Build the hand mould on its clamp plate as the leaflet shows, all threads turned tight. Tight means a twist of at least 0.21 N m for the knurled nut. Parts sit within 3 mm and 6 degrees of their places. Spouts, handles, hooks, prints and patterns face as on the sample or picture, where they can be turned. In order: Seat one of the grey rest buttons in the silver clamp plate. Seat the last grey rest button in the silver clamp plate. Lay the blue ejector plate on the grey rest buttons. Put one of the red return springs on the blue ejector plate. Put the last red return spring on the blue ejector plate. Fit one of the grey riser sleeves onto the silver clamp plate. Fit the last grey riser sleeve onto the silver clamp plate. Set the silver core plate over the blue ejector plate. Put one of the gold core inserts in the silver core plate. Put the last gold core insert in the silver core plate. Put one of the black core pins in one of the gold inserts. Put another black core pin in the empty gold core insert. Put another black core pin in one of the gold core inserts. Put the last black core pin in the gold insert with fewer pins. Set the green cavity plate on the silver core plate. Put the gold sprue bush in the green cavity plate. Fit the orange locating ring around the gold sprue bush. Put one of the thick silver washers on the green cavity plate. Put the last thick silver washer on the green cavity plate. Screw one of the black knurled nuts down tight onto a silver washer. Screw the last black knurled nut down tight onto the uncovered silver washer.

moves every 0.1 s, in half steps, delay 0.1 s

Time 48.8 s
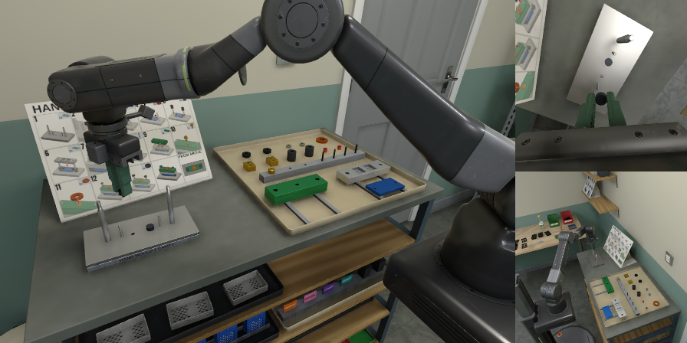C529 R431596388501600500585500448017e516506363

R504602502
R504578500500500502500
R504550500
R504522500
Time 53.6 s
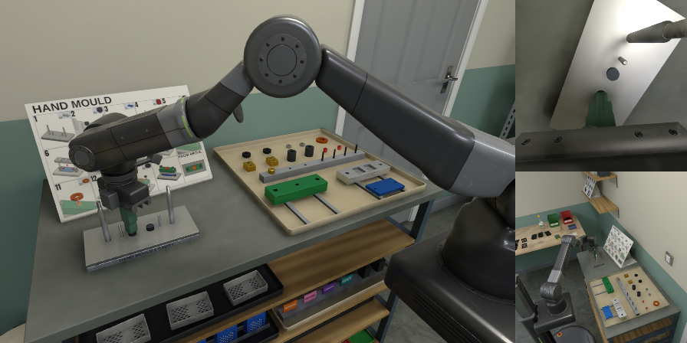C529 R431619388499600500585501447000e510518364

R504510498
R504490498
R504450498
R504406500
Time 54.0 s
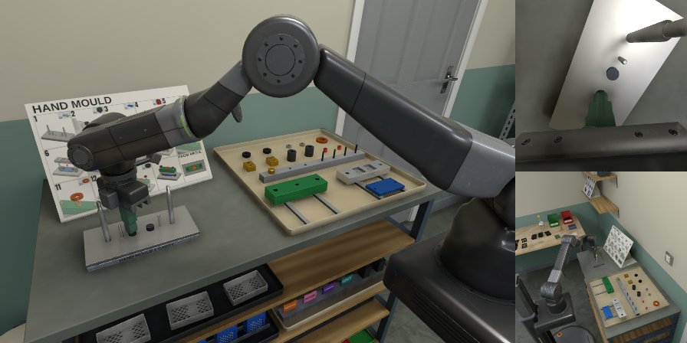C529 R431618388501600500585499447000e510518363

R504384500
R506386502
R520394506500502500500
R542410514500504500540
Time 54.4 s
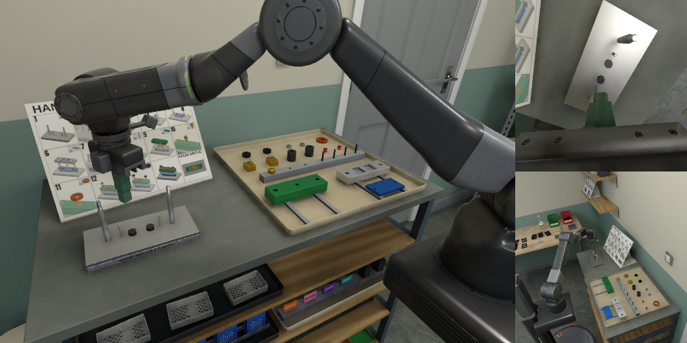C529 R432595388500600500585500447000e515507363

R572448524500506500540
R596486532500508500540
R606506536500510500540
R608510538500510500537
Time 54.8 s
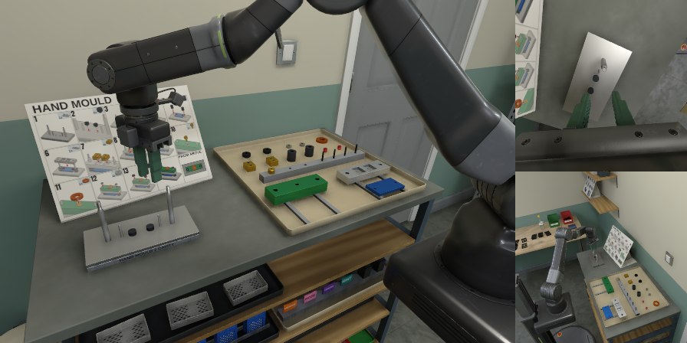C529 R448587394499600500582500443043e526492365

R608510538500510498500
R608508538500510498500
R608508538500508500500
R608508536500508500500
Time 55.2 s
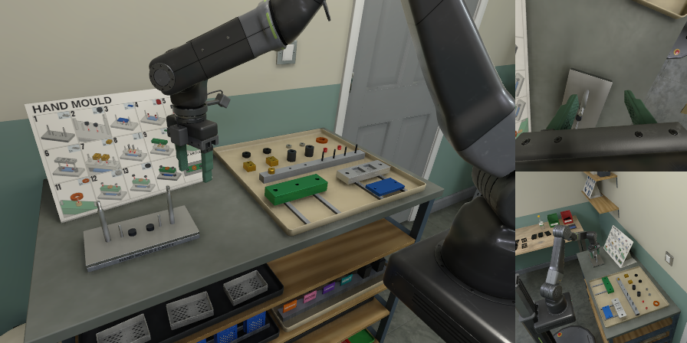C529 R470589402500600500578500437069e539480369

R608508536500510500500
R606510538500510498500
R606510538500510498500
R606508538502510500500
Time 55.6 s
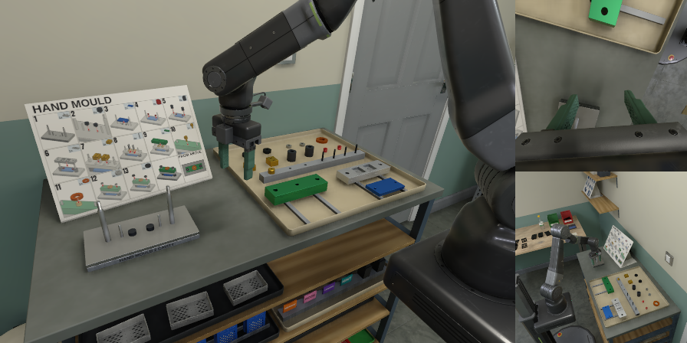C529 R493591410500600499574500432069e550472372

R608508538502510500500
R608508538500510498500
R608510538500510498500
R608510538500510500500
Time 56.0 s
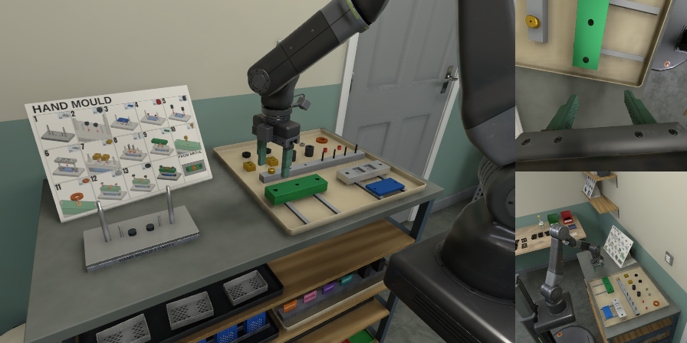C529 R515594419500600500568500427069e561467376

R608510536500510500500
R606508536500508500500
R606508538500508498500
R606508538502510498500
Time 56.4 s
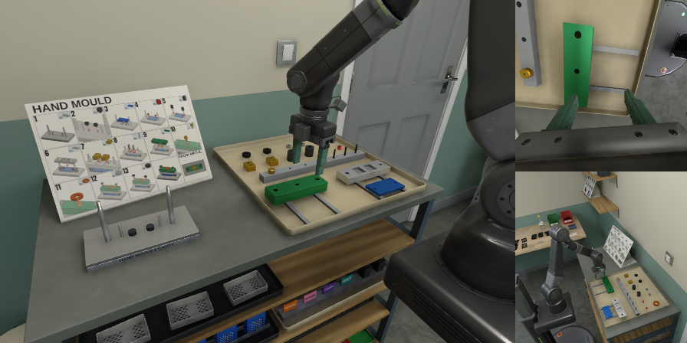C529 R537596427499600499563500422069e570464381

R606510538502510498500
R608510538500510500500
R608510538500510500500
R606510538502510498500
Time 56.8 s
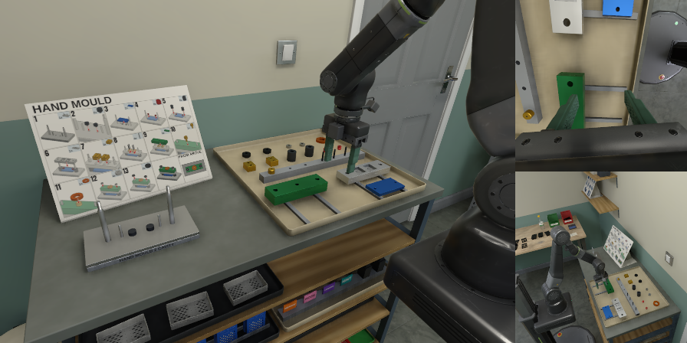C529 R560598435499600499557500418069e579463386

R606510536502510498500
R606510538500510498500
R606512538500510498500
R602518538500508498500
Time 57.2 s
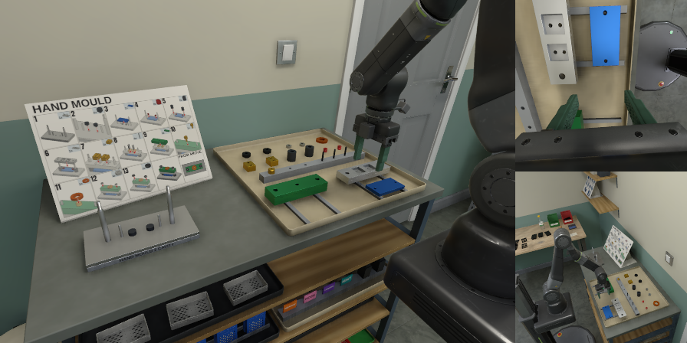C529 R582600443500600499551500414069e587463393

R586540532500508500500
R566562524502506500500
R538562514
R514546504
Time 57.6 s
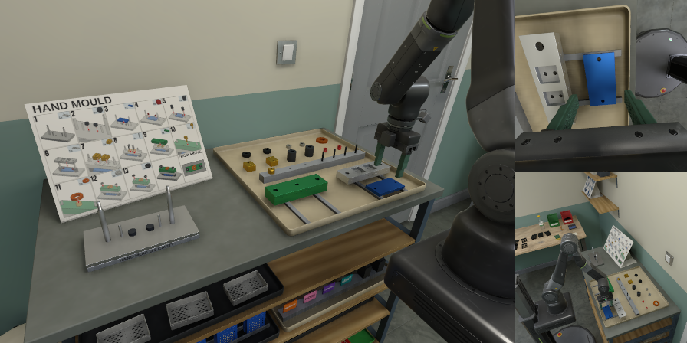C529 R599610449499600500547500412069e594468405

R502522500
R500506498
hold
hold
hold
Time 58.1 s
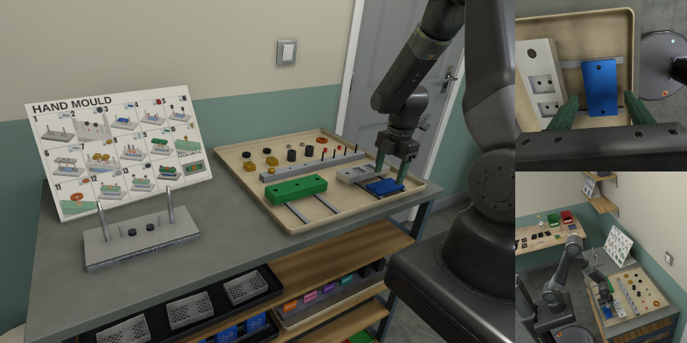C529 R600615449500600500547500412069e593472411

hold
R496500498
hold
hold
R500500498
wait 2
R502506498
